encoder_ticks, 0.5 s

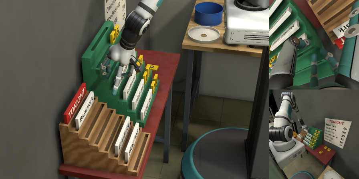R joints -42 41 95 -34 33 75, 583 367 246, 39 -6 -92, 92 -10 39, 35, tips 0 -26 147, 110 -36 132, 15 20 147, -15 21 147, -110 -36 132. Torso joints 780. Base. Camera 287 1773 1191, 12 -81 -58, -99 -14 -1
1574,2519,3131,1665,2419,2901,35,0,-26,147,110,-36,132,15,20,147,-15,21,147,-110,-36,132,780,0,0,2048

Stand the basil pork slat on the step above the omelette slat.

1529,2681,2833,1750,2554,2829,36,0,-26,147,112,-36,130,15,21,147,-15,21,147,-112,-36,130,779,0,0,2048
